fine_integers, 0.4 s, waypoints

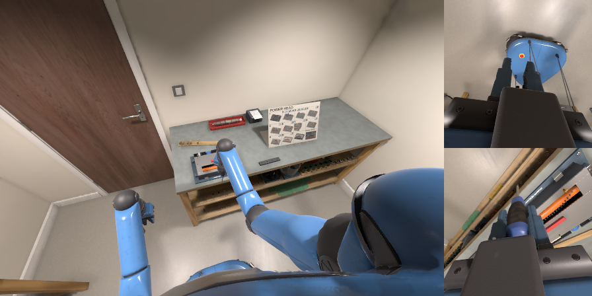R 569 -160 1014, 8 1 -100, 59 80 6, 30. L 415 234 1005, 0 0 -100, 0 -100 0, 22. Base. Head -16 49. Camera 105 -22 1766, 63 -18 -76, -28 -96 0
56883,-16024,101360,9575,29160,552,2977,41487,23443,100498,-31398,26,-52,2186,0,0,0,-2786,8562

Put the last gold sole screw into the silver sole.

64560,-12173,109559,2652,31031,165,9,41471,23458,100500,-31405,26,-49,2186,2,1,0,-2780,8564
